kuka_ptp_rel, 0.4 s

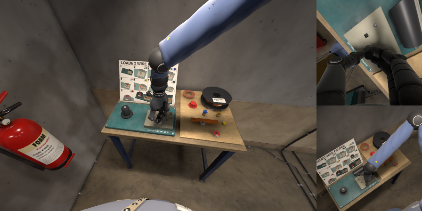R joints 126 6 -126 122 -45 15 -123, 568 71 76, -1 0 -100, 81 -59 -1, 16, tips 0 -24 176, 15 14 178, -15 15 178. Torso joints 605. Camera 137 9 613, 70 11 -71, 15 -99 0

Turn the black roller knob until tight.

PTP_REL {A1 -2.40, A2 1.52, A3 3.13, A4 -0.20, A5 -4.38, A6 -0.80, A7 40.53}
GRIP(0.7)
SET_torso({t1 -1.3})
